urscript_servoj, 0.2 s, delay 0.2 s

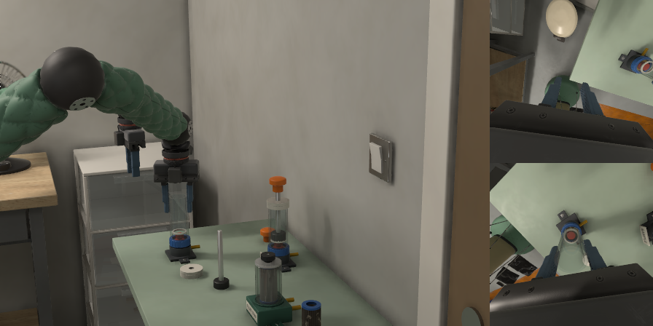R joints 134 37 -136 110 -62 66 168, 731 -205 133, 0 0 -100, 90 -43 0, 47. L joints 105 33 -91 110 -76 92 -102, 680 20 183, 0 0 -100, 0 -100 0, 38. Torso joints 546. Camera 156 -1962 724, 39 89 -25, 91 -40 -2
servoj([2.3364, 0.6533, -2.3796, 1.9192, -1.0780, 1.1489, 2.9324]) # right
rq_move(145) # right
servoj([1.8295, 0.5678, -1.5800, 1.9286, -1.3293, 1.6110, -1.7770]) # left
rq_move(168) # left
set_torso([0.546])

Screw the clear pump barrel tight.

servoj([2.3375, 0.6531, -2.3788, 1.9219, -1.0766, 1.1487, 2.9350]) # right
rq_move(122) # right
servoj([1.8297, 0.5682, -1.5799, 1.9294, -1.3293, 1.6108, -1.7766]) # left
